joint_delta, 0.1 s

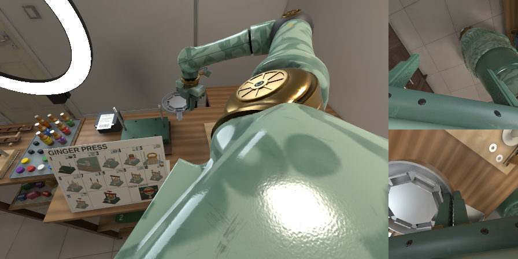R joints 55 94 -77 106 108 -80 138, 302 -520 1096, 0 0 -100, -98 19 0, 4. L joints -38 51 -8 129 59 -90 62, 154 336 940, 0 0 -100, 0 -100 0, 110. Torso joints 535. Base. Head -63 51. Camera 54 -69 1568, 29 -56 -77, -89 -46 0

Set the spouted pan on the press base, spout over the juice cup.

R529433548479527402575496 L500500500499500501499500 B500500500
